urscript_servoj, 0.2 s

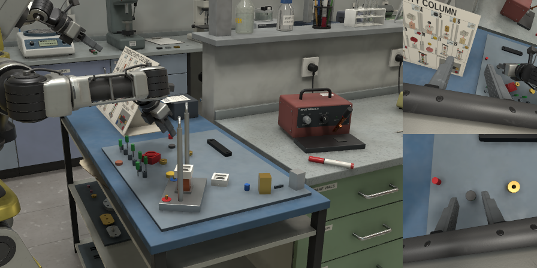R joints 89 9 -104 77 -120 66 78, 580 1 76, 53 0 -85, 1 -100 0, 41. L joints 128 72 -100 129 -104 68 52, 460 241 343, 78 -13 -62, -17 -98 -1, 54. Torso joints 432. Base. Camera -296 -1194 607, 61 71 -34, 76 -65 0
servoj([1.5498, 0.1615, -1.8202, 1.3508, -2.0996, 1.1534, 1.3671]) # right
rq_move(160) # right
servoj([2.2339, 1.2561, -1.7496, 2.2580, -1.8208, 1.1948, 0.9158]) # left
rq_move(129) # left
set_torso([0.432])
set_base([0.000, 0.000, 0.0000])

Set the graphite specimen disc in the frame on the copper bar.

servoj([1.5438, 0.1522, -1.8206, 1.3369, -2.1023, 1.1480, 1.3652]) # right
servoj([2.2333, 1.2569, -1.7497, 2.2580, -1.8205, 1.1935, 0.9151]) # left
